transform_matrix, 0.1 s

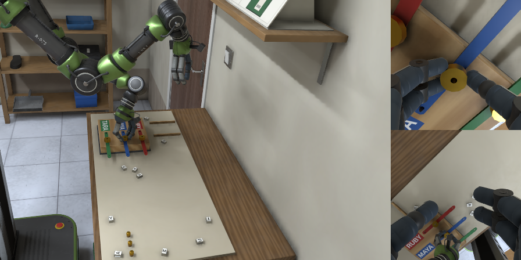R 663 -276 438, 10 -14 -99, -60 -80 5, 36, tips 0 -27 145, 12 26 146, -12 26 146. L 479 -73 77, 1 0 -100, -84 -55 -1, 18, tips 0 18 145, 12 -16 146, -12 -17 146. Base. Camera 322 -1465 957, 28 82 -51, 96 -27 10
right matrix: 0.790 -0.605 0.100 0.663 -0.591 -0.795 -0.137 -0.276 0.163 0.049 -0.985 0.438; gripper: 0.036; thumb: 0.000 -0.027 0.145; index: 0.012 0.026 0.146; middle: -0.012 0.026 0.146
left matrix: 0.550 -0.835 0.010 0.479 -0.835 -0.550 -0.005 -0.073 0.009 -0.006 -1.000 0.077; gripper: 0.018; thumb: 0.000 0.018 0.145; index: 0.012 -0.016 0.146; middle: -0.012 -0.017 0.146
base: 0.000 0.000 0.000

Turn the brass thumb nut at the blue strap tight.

right matrix: 0.790 -0.605 0.099 0.664 -0.591 -0.795 -0.138 -0.276 0.162 0.051 -0.985 0.438; middle: -0.012 0.025 0.146
left matrix: -0.037 -0.999 0.001 0.479 -0.999 0.037 0.000 -0.071 0.000 -0.001 -1.000 0.077; gripper: 0.003; thumb: 0.000 0.005 0.140; index: 0.012 -0.009 0.143; middle: -0.012 -0.008 0.144
